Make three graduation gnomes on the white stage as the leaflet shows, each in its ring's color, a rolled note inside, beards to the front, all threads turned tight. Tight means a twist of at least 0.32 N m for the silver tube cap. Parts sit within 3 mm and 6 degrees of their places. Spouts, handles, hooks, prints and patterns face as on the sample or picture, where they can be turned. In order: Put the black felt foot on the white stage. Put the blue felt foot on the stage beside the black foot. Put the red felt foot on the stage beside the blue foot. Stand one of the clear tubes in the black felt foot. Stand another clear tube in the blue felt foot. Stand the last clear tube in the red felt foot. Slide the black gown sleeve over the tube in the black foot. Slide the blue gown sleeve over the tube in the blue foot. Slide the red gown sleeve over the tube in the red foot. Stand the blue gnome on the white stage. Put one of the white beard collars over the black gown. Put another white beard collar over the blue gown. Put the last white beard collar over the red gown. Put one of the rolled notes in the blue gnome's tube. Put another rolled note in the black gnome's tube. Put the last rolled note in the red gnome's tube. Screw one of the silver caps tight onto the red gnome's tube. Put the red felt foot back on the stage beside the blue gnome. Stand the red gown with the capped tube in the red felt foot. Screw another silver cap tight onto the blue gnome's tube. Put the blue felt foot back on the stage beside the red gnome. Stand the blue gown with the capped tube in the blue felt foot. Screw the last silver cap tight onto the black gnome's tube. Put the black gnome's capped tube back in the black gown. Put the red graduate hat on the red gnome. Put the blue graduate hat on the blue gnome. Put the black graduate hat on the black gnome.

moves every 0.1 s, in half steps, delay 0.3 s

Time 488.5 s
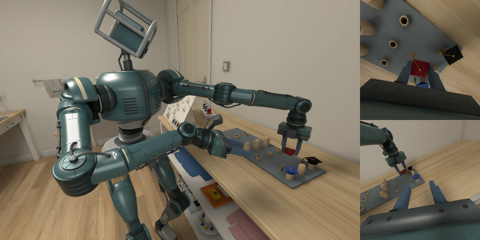C520 R553578370594534504505500400048e438562329 L618606406501600500568499427040e545538417

B493503500
B495502501
hold
hold
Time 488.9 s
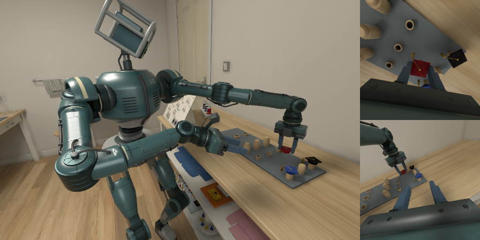C520 R552578374594534505505500400048e437562333 L616606410501600500568499427040e543538421

hold
hold
hold
L497478510
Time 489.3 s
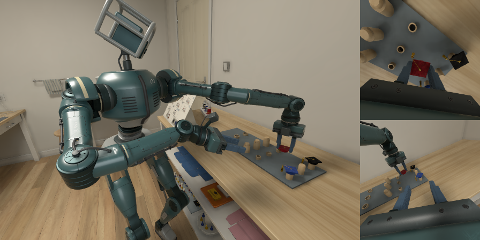C520 R551578376594534505505500400048e436562334 L616606412501600500568499427040e543538422

L493458525500496500500
L482452558500482500500
L471462593500468500500
L465476614500454500500e482466485
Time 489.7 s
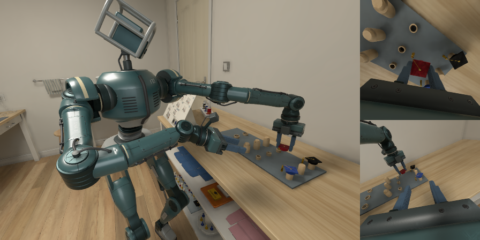C520 R551578376594534505505500400048e436562334 L616603413501600500568499427040e542537422

L463484622500446500500
L461492624500442502500
L463494626500438502500
L463494626502434502500e518486519
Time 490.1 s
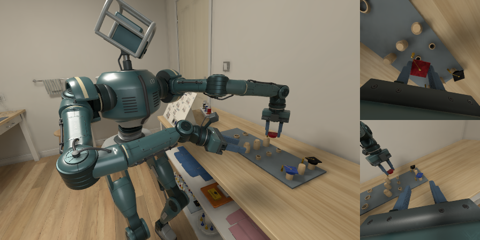C520 R551578376594534505505500400048e437562334 L610596433501600499585499448040e538530418

L463492626502430502500
L461494624500428500500
L463494624500424500500
L463492624500422500500
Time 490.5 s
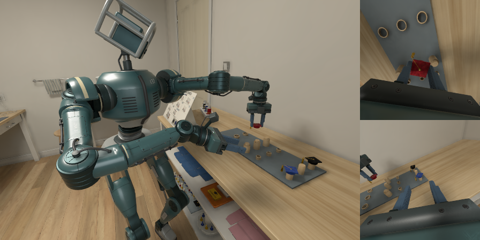C520 R551578376594534505505500400048e437562334 L602595460501600499600499492040e539527420

L463494626502422502500e545498556
L463494626500422502500e547494569
L463494624500420500500e545496573
L461492624500420500500
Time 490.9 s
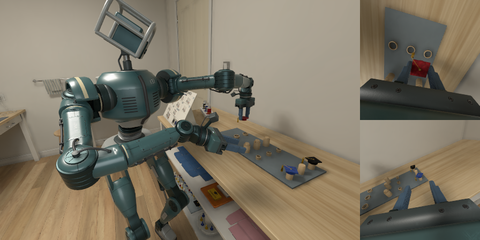C520 R551578376594534505505500400048e437562334 L594593487501600499588499547040e547526428

L463492624502422500500
L463494626502422500500
L463494624500424500500
L463492624500426500500
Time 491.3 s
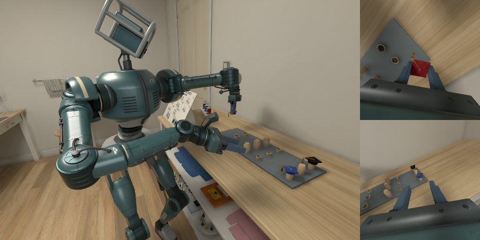C520 R551578376594534505505500400048e436562334 L586592514501600499547500588040e557526444

L463492624500426500500e515502613
L463492624500430500500e507504616
L463494622500434500500e497506615
L463494624502438500500
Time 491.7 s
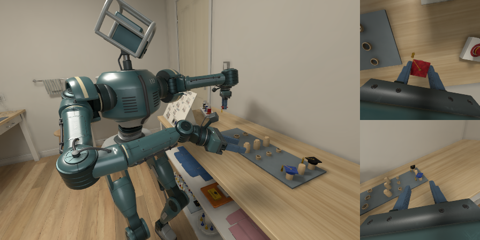C520 R551578376594534505505500400048e436562334 L579590541501600500493501600040e564528465

L463494624500440500500
L463492622500446500500
L464496618502454500500
L471504599502472498500
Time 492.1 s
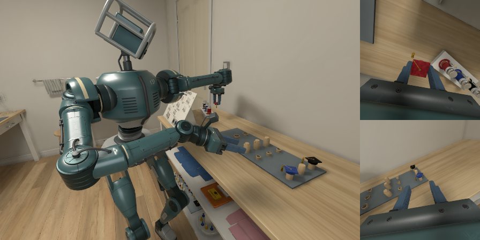C520 R551578376594534505505500400048e437563334 L571589567500600499447501585040e563529490

L478512576500488498500
L490522545
L498528518
L501518504
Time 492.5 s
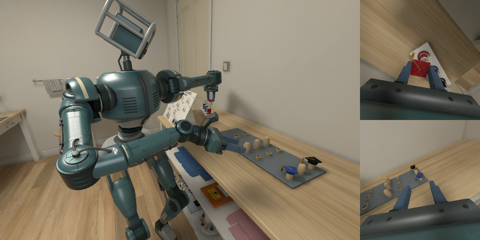C520 R551578376594534505505500400048e437562334 L564589590500600499425501567040e555533515

L500506500
hold
hold
hold
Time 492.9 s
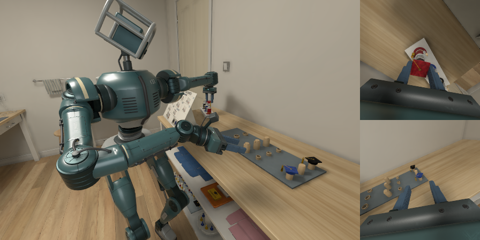C520 R551578376594534505505500400048e437562334 L563593595501600499425501566040e551534521

L498500498
L499500496500498500500
L499502496
L500504498
hold
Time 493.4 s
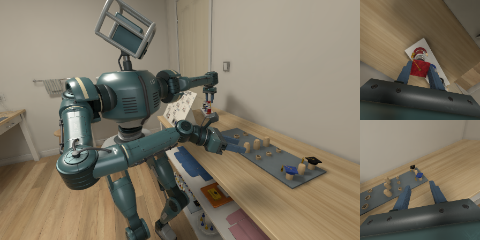C520 R551578376594534505505500400048e437562334 L563593594501600499425501566040e551534521

hold
hold
hold
hold
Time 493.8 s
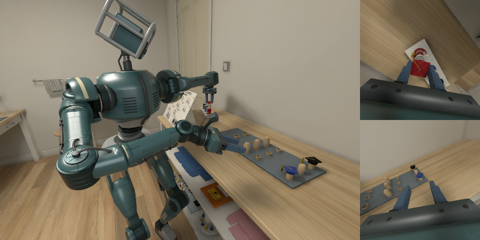C520 R551578376594534505505500400048e437562334 L563593594501600499425501566040e551534520

L500510502
L500520502500498500500
L500520500
L500514500
L500510500
L500510500
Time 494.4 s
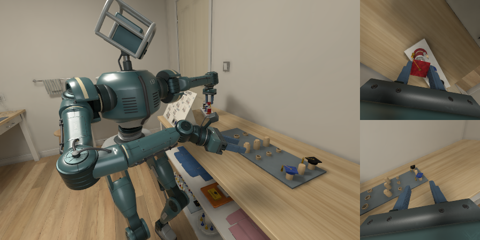C520 R551578376594534505505500400048e437562334 L563596594501600499424501565040e551534521

hold
L500506500500500500509
hold
hold
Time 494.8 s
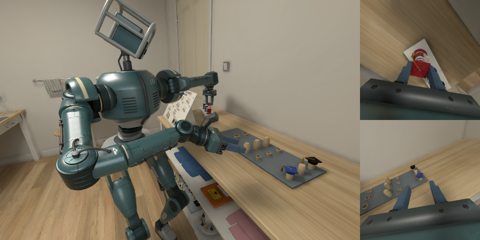C520 R551578376594534505505500400048e437562334 L563598594501600499424501565040e551534521

hold
L500496500
L500480500
L500464500
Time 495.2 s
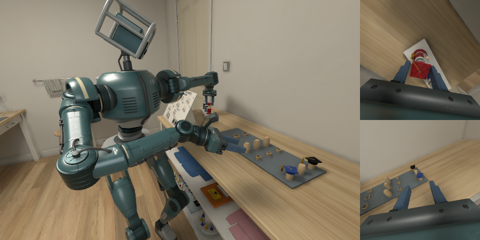C520 R551578376594534505505500400048e437562334 L563599594501600499424501565050e551535521

L500472500
hold
L502500502
L502500502500500500476
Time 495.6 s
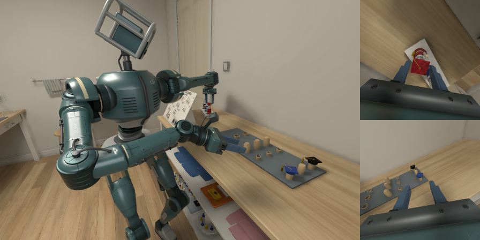C520 R551578376594534505505500400048e437562334 L563594594501600500424501565050e551534521

L500500500
hold
hold
hold
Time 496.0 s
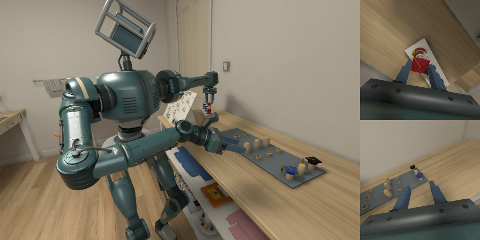C520 R551578376594534505505500400048e437562334 L563593594501600500424501565040e551534521

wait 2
L500506500
L500514500
L500518500
L502520500
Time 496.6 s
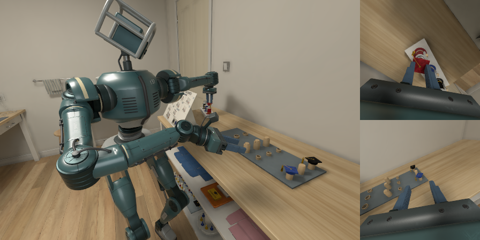C520 R551578376594534505505500400048e437562334 L563594594501600500424501565026e551534521

L502524500
L502526502
L502526502
L502526502
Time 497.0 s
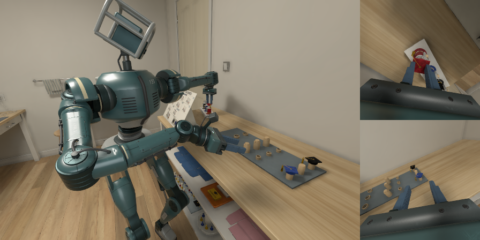C520 R551578375594534505505501400048e437562334 L563595594500600500424500565026e551534521

L502524502
hold
hold
hold
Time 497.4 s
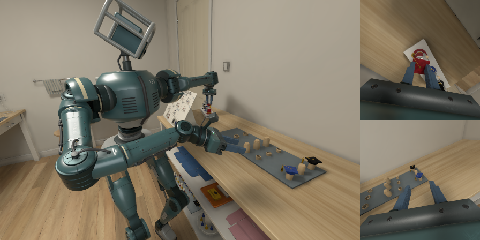C520 R551578375594534505505501400048e437562334 L562596594500600500424500565026e551534521

L504508503
L504498503
L502490500
L500482500
L500486500
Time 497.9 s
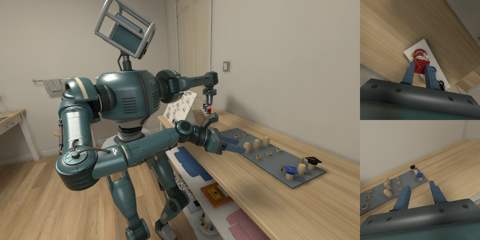C520 R551578376594534505505501400048e437563334 L563597594500600499424500565026e551535521

hold
L500500500
hold
hold
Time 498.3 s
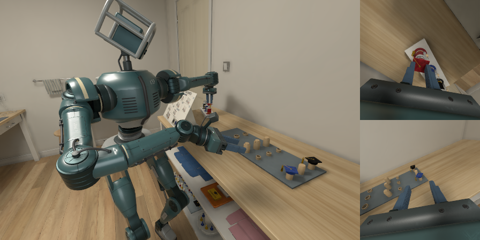C520 R551578376594534505505500400048e437562334 L563594594501600500424501565026e551534521

hold
L502504502
L502506502
L500508502
L500508500
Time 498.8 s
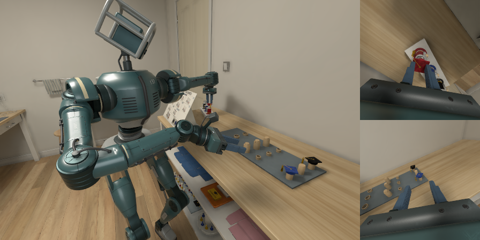C520 R551578376594534505505500400048e437562334 L563594594501600500424501565026e551534521

L500510500
L498508498
L496508497
L498508498
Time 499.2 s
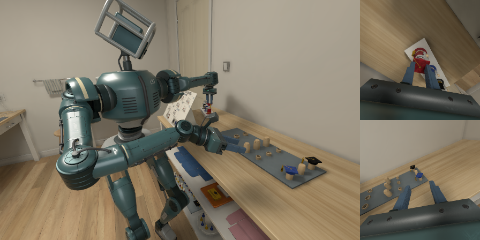C520 R551578376594534505505500400048e437562334 L563595594501600500424501565026e551534521

L500512500
L502514500
L502514500
L502514502
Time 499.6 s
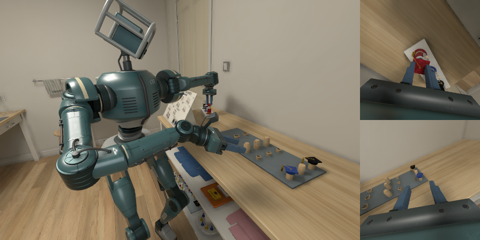C520 R551578376594534505505500400048e437562334 L563596594501600500424501565026e551534521

hold
hold
hold
hold
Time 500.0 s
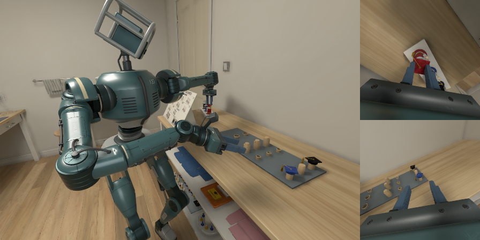C520 R551578375594534505505501400048e437562334 L563597594500600500424500565026e551535521

hold
L502500500
L502492500
L502486500
L500484500
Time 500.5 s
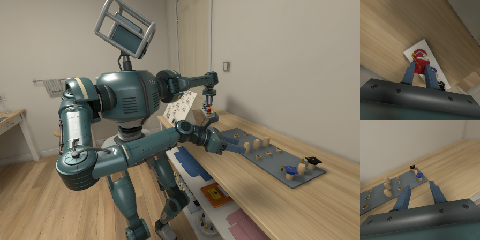C520 R551578375594534505505501400048e437562334 L563598594500600499424501565026e551535521

L500486502
L500488502
L500492500
hold
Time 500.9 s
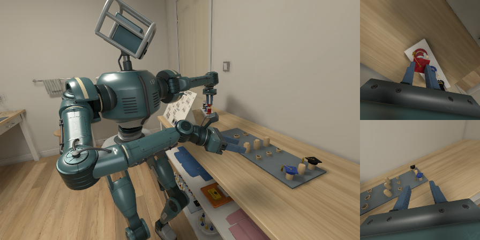C520 R551578376594534505505500400048e437562334 L563596594501600500424501565026e551534521

hold
hold
B504499500
B514497500
